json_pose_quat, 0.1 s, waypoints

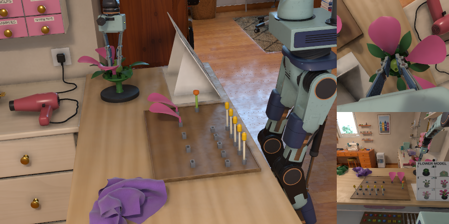R 728 -57 938, 5 13 -99, 97 -23 2, 21. Base. Camera 650 1708 1527, -6 -90 -42, -99 10 -7
{"arm": {"position": [0.728, -0.057, 0.938], "rotation": [0.033, -0.781, -0.621, -0.060], "gripper": 0.021}, "base": [0.000, 0.000, 0.000]}

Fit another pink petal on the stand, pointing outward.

{"arm": {"position": [0.718, -0.041, 0.983], "rotation": [0.035, -0.782, -0.619, -0.062], "gripper": 0.028}}
